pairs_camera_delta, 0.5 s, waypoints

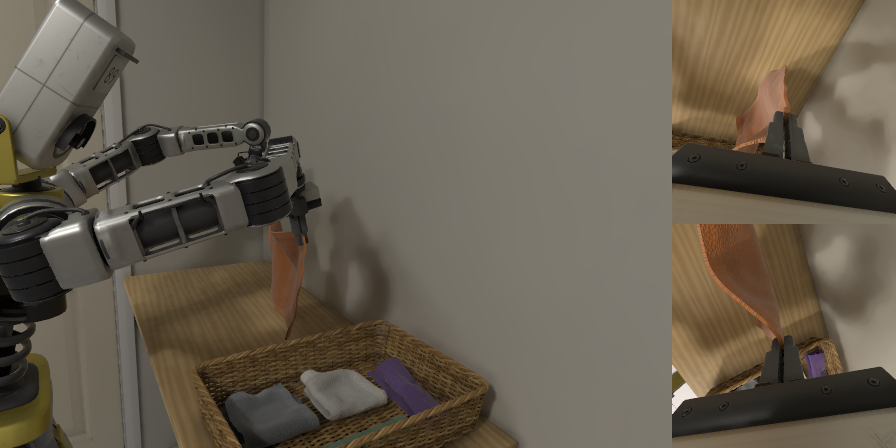R -79 34 1028, 15 88 44, 90 -30 30, 3. L -170 -35 1190, 14 93 33, 73 -32 61, 4. Base. Camera 532, 4 -98 -21

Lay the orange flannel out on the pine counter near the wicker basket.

R: position x=+14 y=-5 z=-9 rotation rx=-8.9 ry=-4.2 rz=-3.2 grip=-3 | L: position x=+9 y=+27 z=+7 rotation rx=+1.3 ry=+13.0 rz=+2.5 grip=-4 | base forward=+0 left=+0 turn_left=+0.0
